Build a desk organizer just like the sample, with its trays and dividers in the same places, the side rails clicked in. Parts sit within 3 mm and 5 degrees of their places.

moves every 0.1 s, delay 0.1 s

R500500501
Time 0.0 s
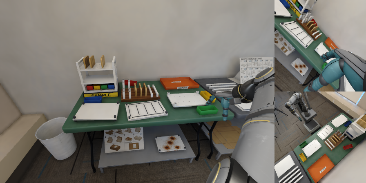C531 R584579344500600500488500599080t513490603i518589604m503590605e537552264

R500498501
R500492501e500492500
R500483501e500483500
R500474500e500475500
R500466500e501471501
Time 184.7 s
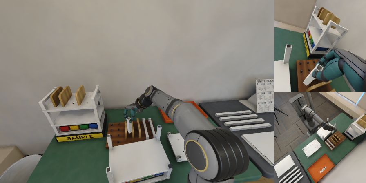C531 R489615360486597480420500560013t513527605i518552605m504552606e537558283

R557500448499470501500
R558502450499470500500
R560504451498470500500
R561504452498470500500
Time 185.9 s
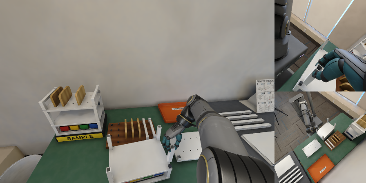C531 R537616320504597475402500482013t513527605i518552605m504552606e535554268

hold
R502500500
hold
hold
R501502500500499500500
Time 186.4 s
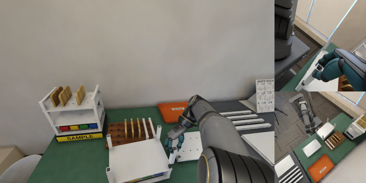C531 R538616319505596474402500479013t513527605i518552605m504552606e536554268

R501504499
R501507499500499501500
R501508499
R501508499
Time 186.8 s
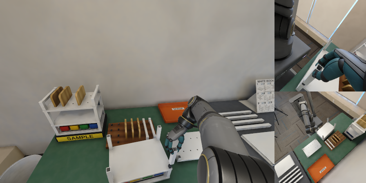C531 R539617319505596474402500478013t513527605i518552605m504552606e536554268

R501508499
R500508499500499501500
R500508500
R500508500
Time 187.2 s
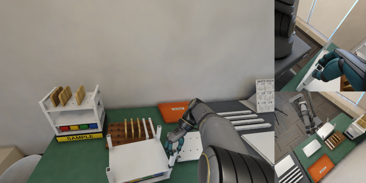C531 R539620318505597474402499478013t513527605i518552605m504552606e536555269

R501508501
R501508501
R501508501
R500508500
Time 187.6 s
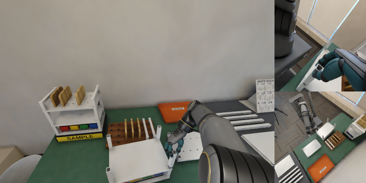C531 R539622319504597474403498477013t513527605i518552605m504552606e537555270

R500508500
R500508500
R500508501
R500506501
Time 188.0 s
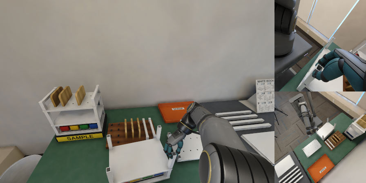C531 R539625318504597474403498477013t513527605i518552605m504552606e537555270

hold
hold
R501501500t502518494i500489496m500494498
hold
hold
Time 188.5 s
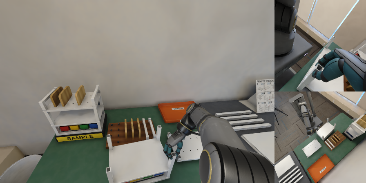C531 R539626319504597474403498477012t513527605i518552605m504552606e538555271

Rt502516495i499491497
Rt501507498i499496499m500497499
Rt500499500i499500500m500501500
Ri500501500
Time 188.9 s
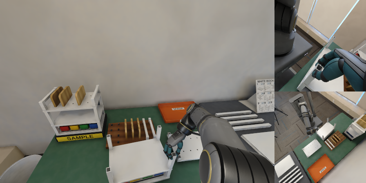C531 R539626318504597474403498477014t513526605i518553606m504553606e538555271

Rt500498500i500502500m500502500
Rt500498500i501502500m500502500
Rt500496500i500504500m500504500
R500500501t500494500i500506500m500505500
Rt500496500i499504500
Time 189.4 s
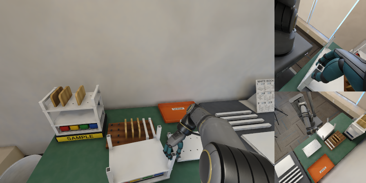C531 R539626318504597474403498477021t513522605i518556606m504556606e538555271

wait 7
R500500501
hold
hold
R500491500499501500500
R500482499498502500500t500503500i500497500m500497500
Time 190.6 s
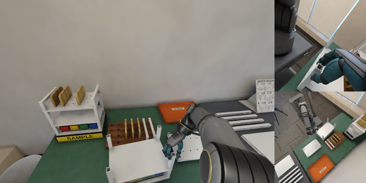C531 R539626319504597474403498477027t513519605i518559606m504559606e538555271

R499477494495506501500t500507499i500496499m500497499
R499479487491512503500t500503500i500497500
R499490479486519506500i500499500
R500501472482525507500
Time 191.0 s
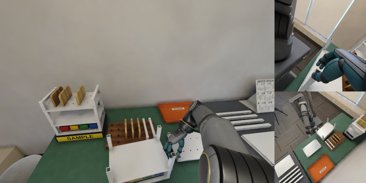C531 R538620316501595469401496484020t513524605i518556605m504557605e537555269

R502510468479529508500t500499500
R505514466477531509500
R508516466476532509500
R512518466476532509500
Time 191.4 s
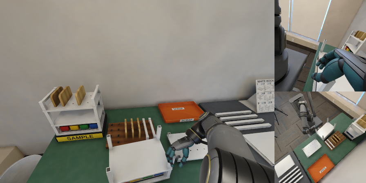C531 R538623307482586453402488515021t513523605i518556605m504556605e536554267

R516519468476532509500
R519520469476532509500
R523520471476532509500
R526520473476532509500
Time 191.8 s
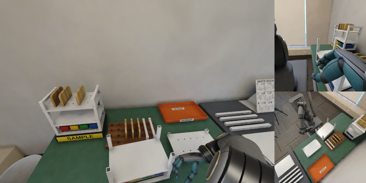C531 R542628296457571444414486549021t513522605i518556605m504556605e540555267

R530520475477532509500
R533521478477532509500
R535520481477532509500
R536520484476532508500
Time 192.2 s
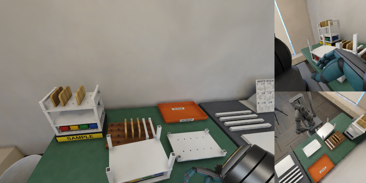C531 R549633289432552448436493577021t513522605i518556605m504556605e549556270

R538519486476531508500
R539518489476531508500
R540517492476531509500
R540516496476532509500e532518494
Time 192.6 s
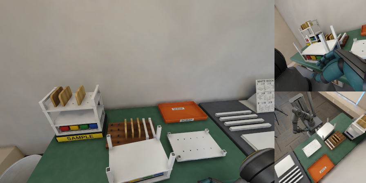C531 R560638285414534463464510593021t513522605i518556605m504556605e561561271

R539515499477532509500
R539514502477532508500
R538513505477532508500
R538512509476532508500
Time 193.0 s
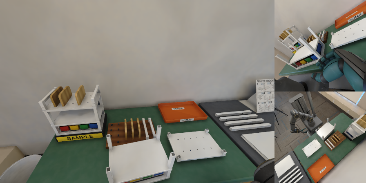C531 R571642286403519487493530595021t513522605i518556605m504556605e570566269

R537511512476533509500
R535509515476533509500
R533508518477533509500
R530507521477532509500
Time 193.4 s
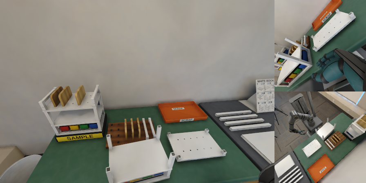C531 R582645290402510516519553583021t513522605i518556605m504556605e574569268

R528506524477532509500
R526505527477533508500
R523504530476533508500
R520503532476533508500
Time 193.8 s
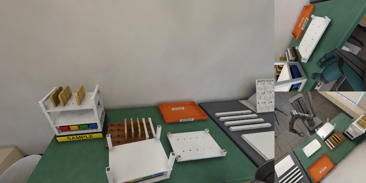C531 R591647297411508545536572559021t513522605i518556605m504556605e572567269

R516503533476533509500
R513503535477533509500
R509504536477533509500
R506505537477532508500
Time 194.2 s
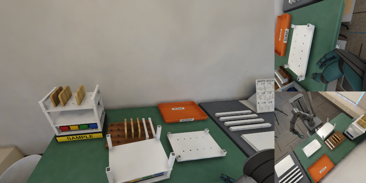C531 R597648308429515569543587526021t513522605i518556605m504556605e565563271

R502506537477532508500
R499508536478531508500
R496510533479530508500
R494513530480528507500
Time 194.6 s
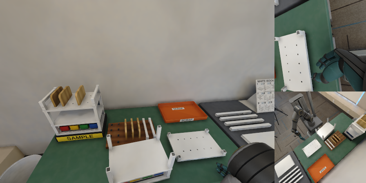C531 R598650319452527583538592492021t513522605i518556605m504556605e555559272

R493516527481527507500
R491519523481526506500
R491521519482526506500
R490523514482525506500
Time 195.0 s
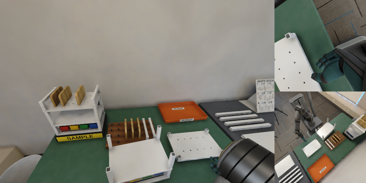C531 R597656327472541587525590465021t513522605i518556605m504556605e550557273

R491522510484522506500
R492520507487519505500
R495514504491513503500
hold
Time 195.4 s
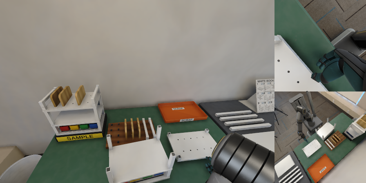C531 R595662330489554584509584447021t513522605i518556605m504556605e549558277

hold
hold
hold
hold
R499505506500500501500
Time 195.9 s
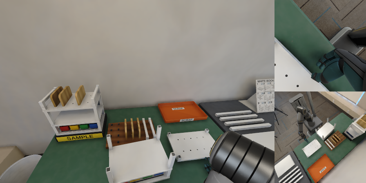C531 R595664330492556582506583444021t513522605i518556605m504556605e548558278

R499510512
R499514519
R499515523
R498512526
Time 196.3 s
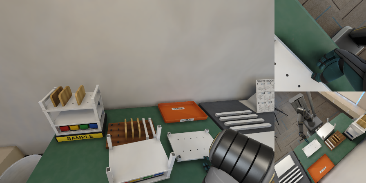C531 R595667333492556582506583444021t513522605i518556605m504556605e550559281

R497507528
R497503526
R497501523
R498501515
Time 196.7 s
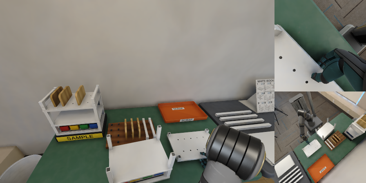C531 R594669341492556582506583444021t513522605i518556605m504556605e552562286

Rm500501501
hold
R500500502t500504500i500497500m500499501
Rt500506500i500495500m500496500
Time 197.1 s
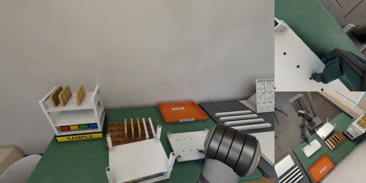C531 R594669343492556582506583444020t513522605i518556605m504555605e552562288

Ri500495500m500495500
Rt500500499i500499500m500495500
Rt500500499m500495500
Rt500508498i500494498m500499499
R500500501499500500500t502519494i499488496m500496497
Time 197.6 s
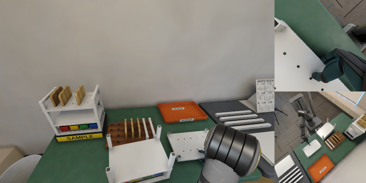C531 R594669343492556583505583444015t513524605i518554606m504550606e552563288

Rt503527490i499483494m500493496
Rt503528488i499483493m500491496
hold
Ri500484494
hold
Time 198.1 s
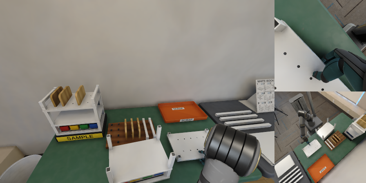C531 R594669344492555583505583445010t512527604i517550604m503550605e552563288

Rm501492496
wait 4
R500501500
hold
hold
R501500500503499500500
R501499500507499501500
R501498499512499501500
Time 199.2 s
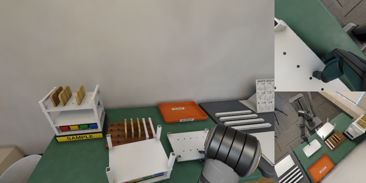C531 R594669344492555583505584445010t513527604i519551604m504550605e552563288

R501497499515499501500
R500496499517499501500m500491495
R501494499519500502500
R501493500520500502500t503523490m500490495
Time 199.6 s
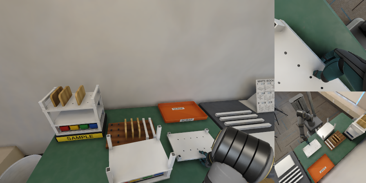C531 R594668344490543590504590457007t513530604i519550605m504550605e555562284

R501492500522500503500
R501492500523500502500
R501492499523500502500
R501490499524500502500
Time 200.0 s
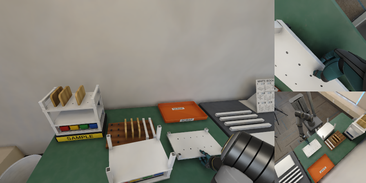C531 R594666344489523597502597477006t513530604i519549604m503549604e560563282

R501489499523500502500
R500487500524500503500
R500484501524500503500
R500479501522500503500t503525489i498488495
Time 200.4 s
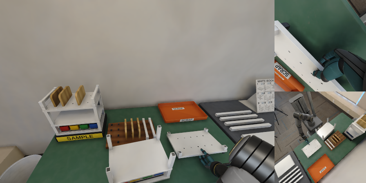C531 R594662344489500599500600500006t513529604i519548604m503549604e565566281

R501474501520500502500
R500469500515500501500
R500468500510500501500
R500474500
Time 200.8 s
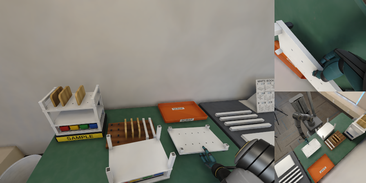C531 R594655344489479597498598521007t514529604i517548604m503548604e568567279

hold
hold
R500497501
hold
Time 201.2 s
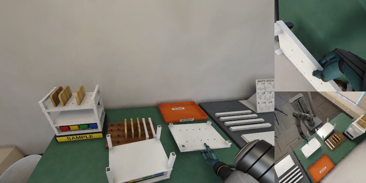C531 R594649344489475596497597524007t514529604i517548604m503548604e565564277

R499499501502500500500
hold
hold
Rt501525488
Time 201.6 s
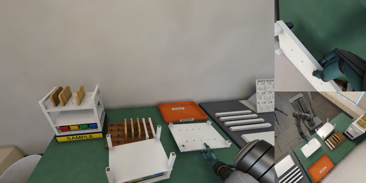C531 R594649344489475596497597525007t514529604i517548604m503548604e565565277

R500497500
R502486498
R504472496
R507458494
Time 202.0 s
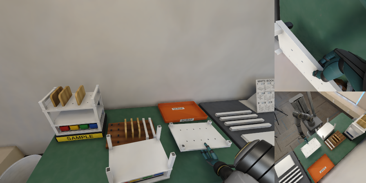C531 R594647343489474596497597525007t513529604i517548604m503548604e565564277

R507448492
R507442492
R506440492
R506438493
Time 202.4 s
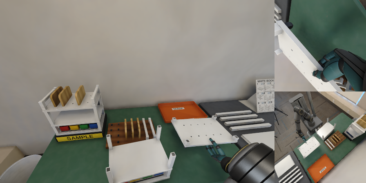C531 R596633341489475596497597525007t513529604i517548604m503548604e555559272

R505438494
R504438495
R502439496
R501445497
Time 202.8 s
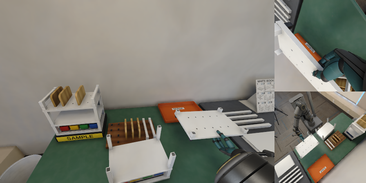C531 R598615339489475596497597525007t513529604i517548604m503548604e543555265

R500453498
R500468499
hold
R500491500t500525488
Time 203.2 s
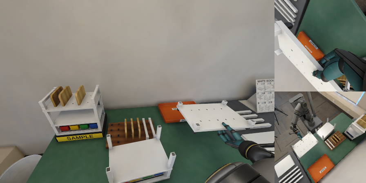C531 R598602338489475596497597525007t513529604i517548604m503548604e535554261

hold
hold
hold
hold
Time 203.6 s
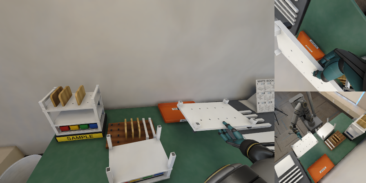C531 R598600338489474596497597525007t512529604i517548604m503549604e534554260

hold
R500499501
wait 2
B500502500
R500499501 B499509500
Ri500488496 B498520500
B496532500
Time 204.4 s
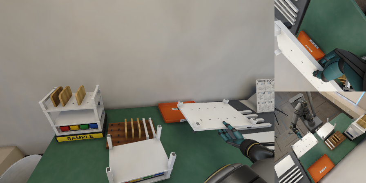C531 R597601338489474596497597525007t512529604i517548604m503549604e533554260

B495542500
B494551500
B493558500
B492565500
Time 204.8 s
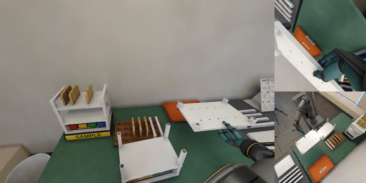C531 R595598341487474596497597525007t512529604i517549605m503549604e534552262

B492570500
B492573500
B491574500
R500499501 B491574500
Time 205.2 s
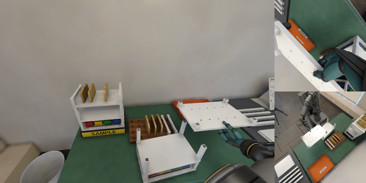C531 R592597341488474596497597525007t512529604i517549605m503549604e529550263

B491572500
B492567500
B493561499
B494554499
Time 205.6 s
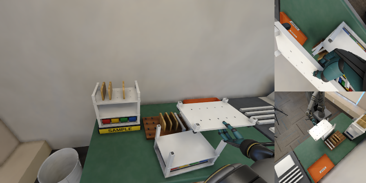C531 R596598341487474596497597525007t512529604i517549605m503549604e535552261

B495546500
B495537500
B497526500
B498514500
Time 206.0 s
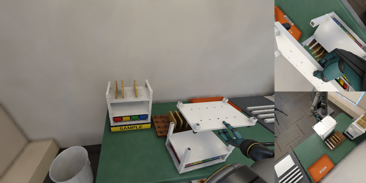C531 R597600339489474596498597526007t512529604i517549605m503549604e534554261

hold
hold
hold
hold
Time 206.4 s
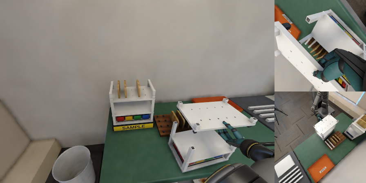C531 R601600335488474596497597525007t512529604i517549605m503549604e539553257

R498512496501497499500
R497525492501494499500
R497536489502491498500
R499537490502491497500
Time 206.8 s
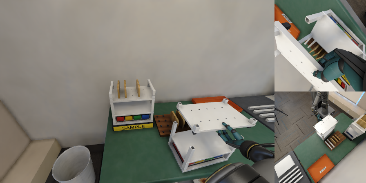C531 R599606338487474596497597526007t512529604i517549605m503549604e538557261

R500528493
hold
hold
hold
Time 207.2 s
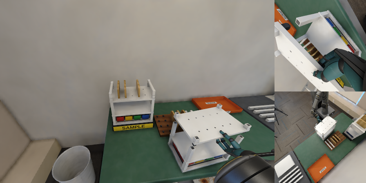C531 R599615335479474594498596526007t512529604i517549605m503549604e545558264

R500500500
hold
R500500500t503525489
R500502500501500501500
R500504501501500502500
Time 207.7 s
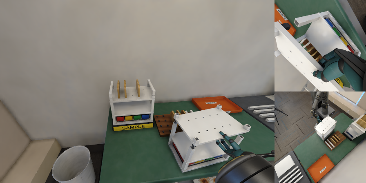C531 R599616335478474594498596526007t512529604i517549605m503549604e545558264

R500506501500501502500
R500507501500501502500
R500507500500501502500
R500507500
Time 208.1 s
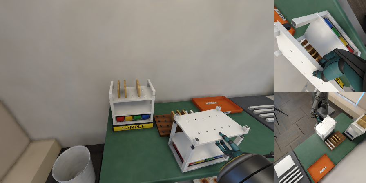C531 R599618335479474594497597526007t512529604i517549605m503549604e546558265

R500508500
R500508501
R500508501
R500507501
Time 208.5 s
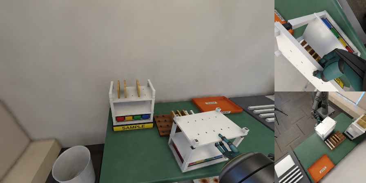C531 R599620335480474594496597526007t512529604i517549605m503549604e548558265

R500507500
R500508500
R500508500
R500508501
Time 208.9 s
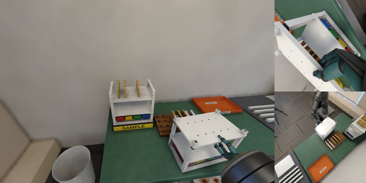C531 R599623335480474594496597526007t512529604i517549605m503549604e549559266

R500507501
R500508501
hold
hold
